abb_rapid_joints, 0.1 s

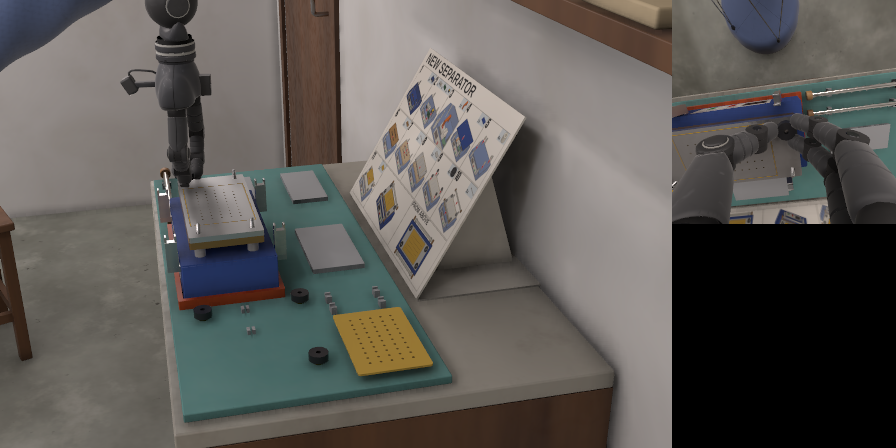R joints 120 12 -99 115 -75 26 113, 576 115 135, -1 0 -100, 15 99 0, 12, tips 0 -18 176, 15 17 177, -15 16 179. Torso joints 524. Base. Camera 577 -1286 650, 15 90 -41, 98 -18 -2
MoveAbsJ [120.4,11.7,-98.6,114.6,-75.2,26.3,112.9], vmax, fine, tool0;
g_MoveTo 12.3;
Set_thumb [0.0,-18.5,175.9];
Set_index [15.2,17.0,177.0];
Set_middle [-15.2,15.6,178.6];
Set_torso [524.5];
Set_base [0.0,0.0,0.0];

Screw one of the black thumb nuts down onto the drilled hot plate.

MoveAbsJ [119.0,11.9,-97.1,114.7,-76.7,25.5,137.4], vmax, fine, tool0;
g_MoveTo 0.0;
Set_thumb [0.0,-12.5,173.9];
Set_index [15.2,13.0,176.0];
Set_middle [-15.2,9.7,176.6];
